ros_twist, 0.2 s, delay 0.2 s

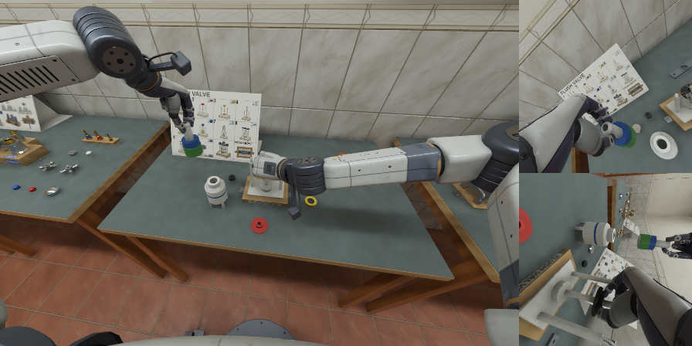R 562 3 139, 80 -5 -60, 8 100 2, 9, tips 15 30 124, 16 64 125, 6 44 66, -10 42 59, -22 41 54. L 556 235 298, 0 0 -100, -100 8 0, 18, tips 15 -29 124, 23 -62 126, 6 -61 126, -10 -43 56, -22 -42 51. Base. Head 3 45. Camera 131 5 542, 71 4 -70, 6 -100 0

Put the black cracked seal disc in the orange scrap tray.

right_twist: {linear: {x: -0.001, y: -0.006, z: 0.131}, angular: {x: 0.00, y: 0.00, z: 0.00}}
right_gripper: {position: 0.000}
right_thumb: {thumb_x: 0.000, thumb_y: 0.000, thumb_z: 0.000}
right_index: {index_x: 0.000, index_y: 0.000, index_z: 0.000}
right_middle: {middle_x: 0.000, middle_y: 0.000, middle_z: 0.000}
right_ring: {ring_x: 0.000, ring_y: 0.000, ring_z: 0.000}
right_little: {little_x: 0.000, little_y: 0.000, little_z: 0.000}
left_twist: {linear: {x: 0.000, y: 0.000, z: 0.000}, angular: {x: 0.00, y: 0.00, z: 0.00}}
left_gripper: {position: 0.003}
left_thumb: {thumb_x: 0.000, thumb_y: 0.000, thumb_z: 0.000}
left_index: {index_x: 0.000, index_y: 0.000, index_z: 0.000}
left_middle: {middle_x: 0.000, middle_y: 0.000, middle_z: 0.000}
left_ring: {ring_x: 0.000, ring_y: 0.000, ring_z: 0.000}
left_little: {little_x: 0.000, little_y: 0.000, little_z: 0.000}
cmd_vel: {linear: {x: 0.000, y: 0.000}, angular: {z: 0.00}}
head: {pan: 0.00, tilt: 0.00}
